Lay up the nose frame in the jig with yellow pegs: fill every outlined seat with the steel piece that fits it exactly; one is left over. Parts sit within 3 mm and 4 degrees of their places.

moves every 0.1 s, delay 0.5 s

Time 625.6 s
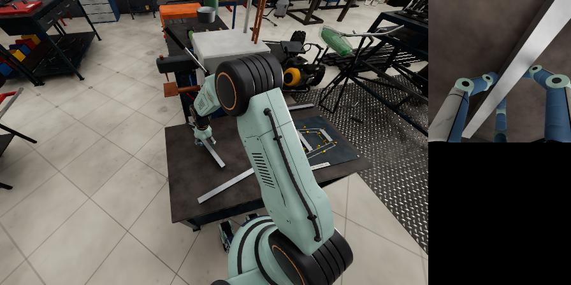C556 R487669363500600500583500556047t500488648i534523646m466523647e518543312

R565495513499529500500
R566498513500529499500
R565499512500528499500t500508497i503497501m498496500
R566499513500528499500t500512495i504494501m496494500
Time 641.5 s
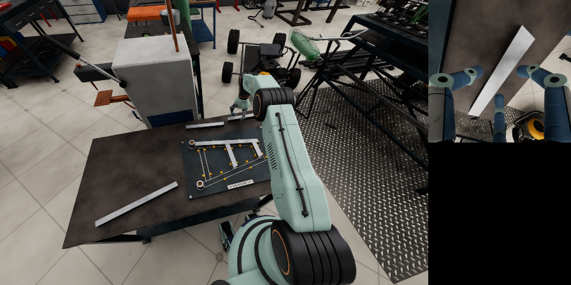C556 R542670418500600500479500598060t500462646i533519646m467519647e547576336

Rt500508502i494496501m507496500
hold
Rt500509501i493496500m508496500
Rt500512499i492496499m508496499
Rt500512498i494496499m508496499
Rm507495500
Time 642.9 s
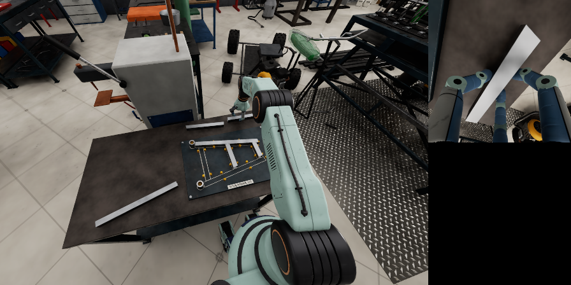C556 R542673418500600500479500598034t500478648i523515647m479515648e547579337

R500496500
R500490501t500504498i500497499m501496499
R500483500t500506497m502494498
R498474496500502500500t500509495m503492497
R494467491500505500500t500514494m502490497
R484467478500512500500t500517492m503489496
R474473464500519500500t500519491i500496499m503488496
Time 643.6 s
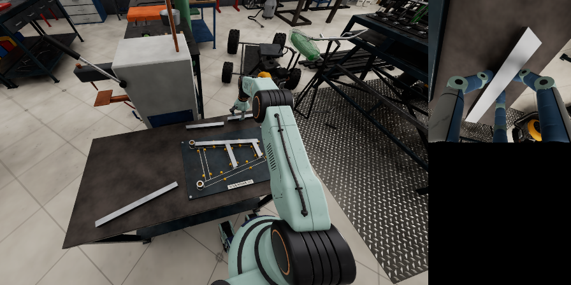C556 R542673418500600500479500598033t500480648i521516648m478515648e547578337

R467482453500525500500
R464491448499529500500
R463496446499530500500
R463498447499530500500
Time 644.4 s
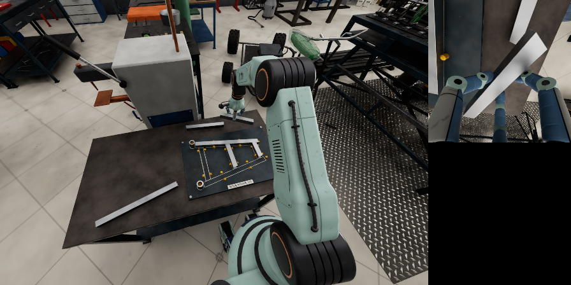C556 R528655398500600501518499598034t500481647i521519647m477514647e540548323

R462500446499531500500
R463502448500530500500
R467506453500527501500
R473510461499522501500
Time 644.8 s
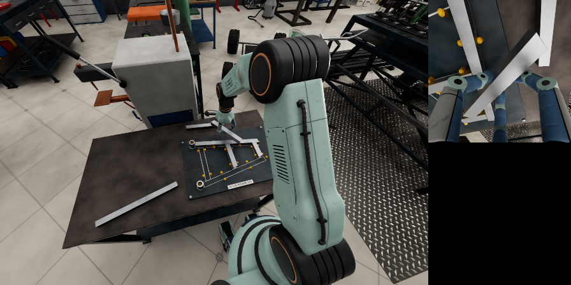C556 R514655377500600501554499584034t500481647i521519647m477514647e532535311

R483513476499514500500
R492514489499507500500
R497509497
hold
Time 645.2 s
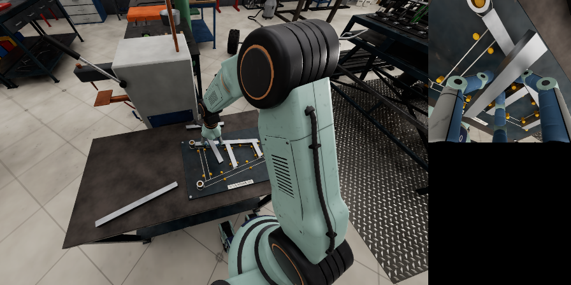C556 R496656351501600501589499546034t500481647i521519647m477514647e525528300

hold
hold
R500499501499498499500
R499500501497496497500
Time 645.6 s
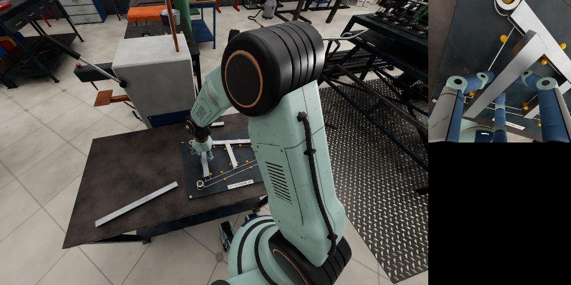C556 R488661339501600501597499525034t500481647i520519647m477514647e520528298

R498501500495494496500
R498502501495493495500
R499503500496494496500
R499504500
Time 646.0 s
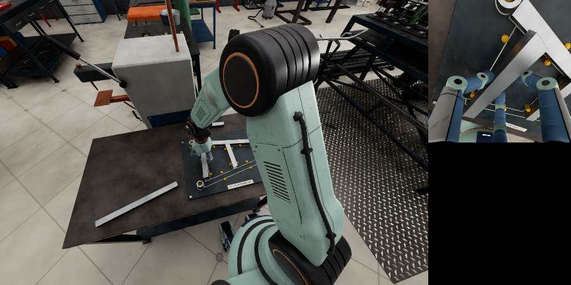C556 R487662339500600500597500525034t500481647i520519647m477514647e520529299

R499504500
R500505500
R500505500
R500505501
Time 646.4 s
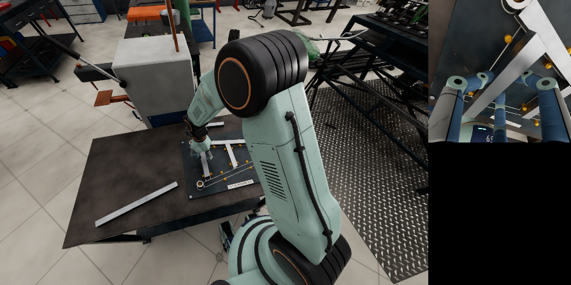C556 R487663339506600495594496533034t500481647i520519647m477514647e518532301

R500504501
R500505501
R500505501
R500505501
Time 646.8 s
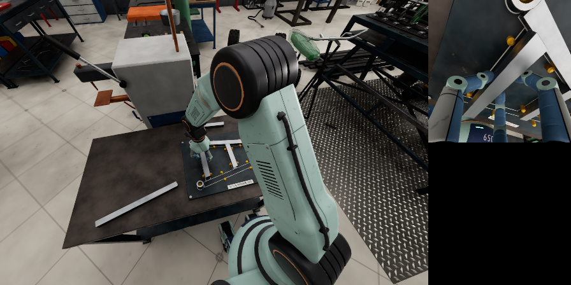C556 R487664339508600494594495535034t500481647i520519647m477514647e516533302

R500504501
R500505500
R500505500
R500503501
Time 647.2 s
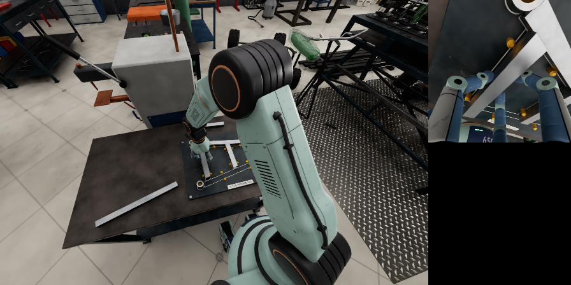C556 R487667339508600494594495535034t500481647i520519647m477514647e515535303

hold
R500500500t500503500i501494500m504497500
Rt500505500i501495499m505495500
Rt500499500i505503500m497500500
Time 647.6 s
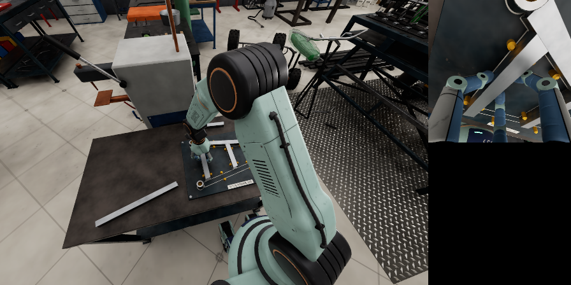C556 R487670339508600494594495535034t500481647i520519647m477514647e515536305

Rt500494498i510506502m489505502
Ri512507503
Rt500494497i512507502m487506502
R500501500t500496500i512503501m491505500
Rt500499501i512501500m492505499
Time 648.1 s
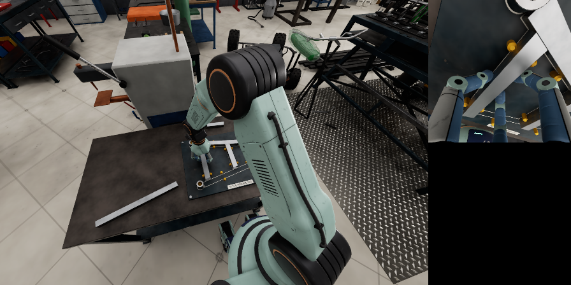C556 R487670339508600494594495535034t500480648i520519647m477515648e514537305

Ri513499500m493505499
Ri514498500m493505499
Ri514499499m492505498
Ri514500499m493504498
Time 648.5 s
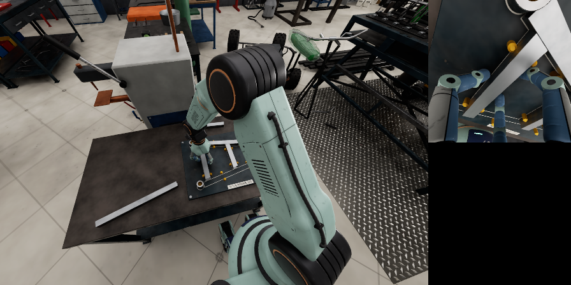C556 R487670339508600494594495535053t500474646i530525649m467519649e514537305

Ri514502500
Ri514504500
Ri514505500
Ri516507499
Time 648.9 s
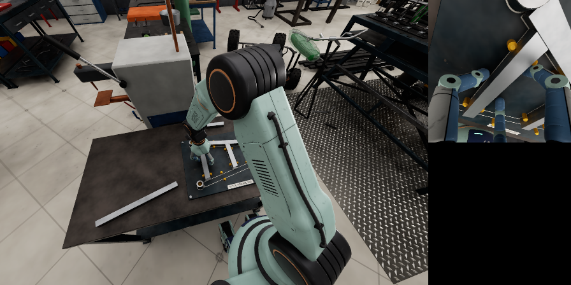C556 R487670339508600494594495535066t500473647i537525648m456526648e514537305

R499498503i515508499
R499495503i515508499
R499487502i515505498
R498478499500499500500i513502497
R489472491500494500500i505499498
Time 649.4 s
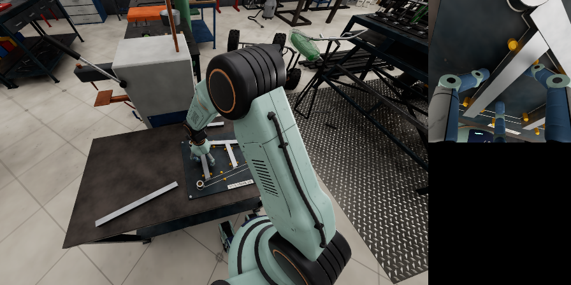C556 R487670339508599494594495535071t500473647i539526648m451529647e514537305

R477471482500488501500i496496500
R464476473500481503500i492495501
R455485466500476503500m499500500
R451493463500474503500i496497501
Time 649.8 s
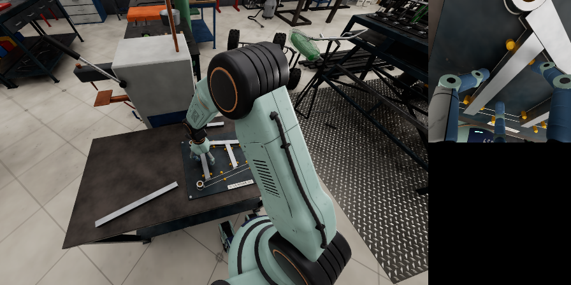C556 R487669339508600494594495535081t500473647i550535647m451529647e515535304

R450498462500474504500
R450500463500474504500
R449500462500473504500
R449501462501473503500
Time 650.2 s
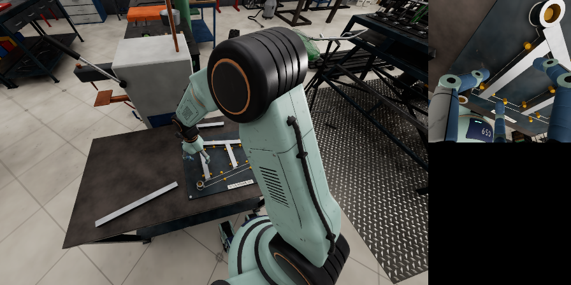C556 R480657334507600495589496546084t500473647i556533646m451529647e515528295

R449501461501473503500
R450500462500474502500
R450500463500474501500
R450501463499473501500
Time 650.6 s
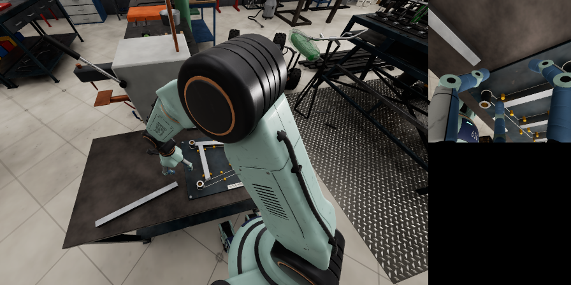C556 R459654318504600498564499577080t500473647i550529647m450529647e506529287

R450501462499473500500
R449500462500474500500
R449500462500474501500
R454500466499476501500t500501500
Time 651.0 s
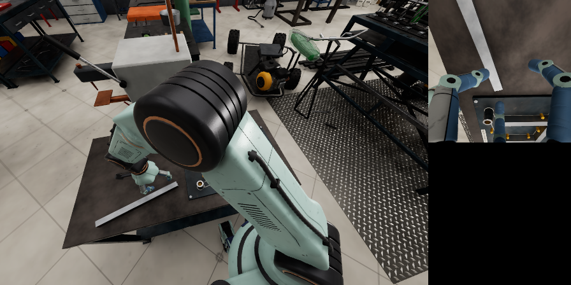C556 R434654299500600500524499597080t500473647i550529647m450529647e495533279

R460500470499479501500
R471503478500485501500
R484506488500492501500
R494505495500496501500
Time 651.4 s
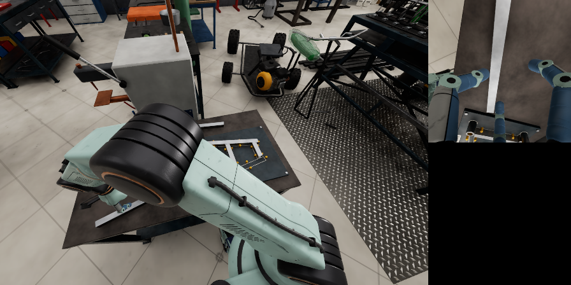C556 R412654282501600500483500599080t500473647i550529647m450529647e482542271

hold
hold
R511500507
R524501514
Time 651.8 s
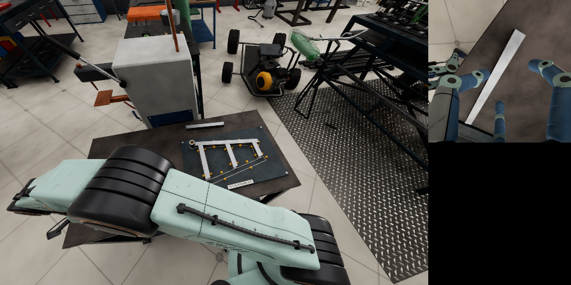C556 R395655269500600500454500589079t500474647i550529647m450529647e473553263

R536503521
R543508524
R542518524499501499500
R536528520
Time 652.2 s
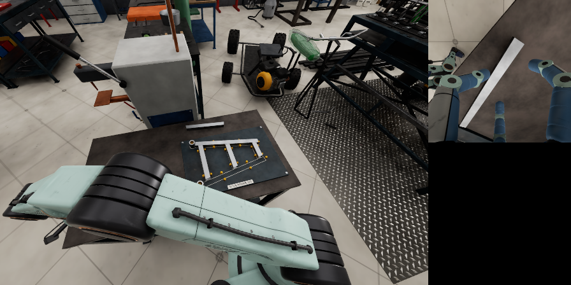C556 R393656268500600500451499587079t500474647i550529647m450529647e471555262

R521531512
R508529504
R502522501
R500515500
